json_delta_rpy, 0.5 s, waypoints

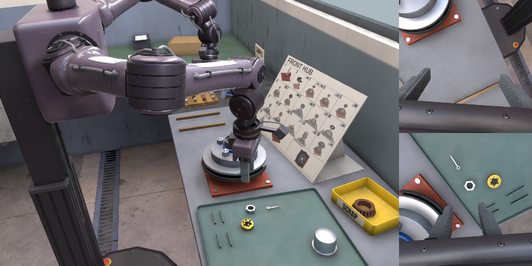R 446 -284 133, 2 3 -100, -54 -84 -3, 40. L 436 134 188, -18 -30 -94, -85 53 -1, 110. Base. Camera 199 -1010 705, 15 85 -50, 98 -21 -7

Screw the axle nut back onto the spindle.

{"right": {"position": {"x": 2.4, "y": -11.5, "z": -68.7}, "rotation": {"roll": -1.5, "pitch": 0.7, "yaw": 29.6}}, "left": {"position": {"x": -2.2, "y": 9.1, "z": 0.9}, "rotation": {"roll": 0.2, "pitch": 0.2, "yaw": -0.1}}, "base": {"forward": 0.1, "left": 0.0, "turn_left": 0.0}}
